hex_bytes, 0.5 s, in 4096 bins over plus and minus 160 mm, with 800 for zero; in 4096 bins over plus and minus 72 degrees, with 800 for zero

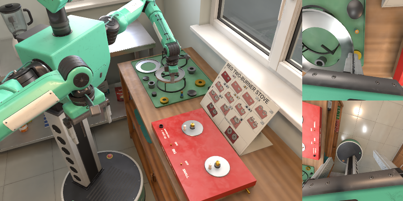R -214 573 550, 0 100 1, -73 0 -69, 110. L 73 918 1247, 0 100 0, 11 0 -99, 3. Base. Camera 1055, -4 65 76, 100 6 0

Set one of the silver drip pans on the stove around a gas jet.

800800800800800800000936DC3792800800800FFB800800800
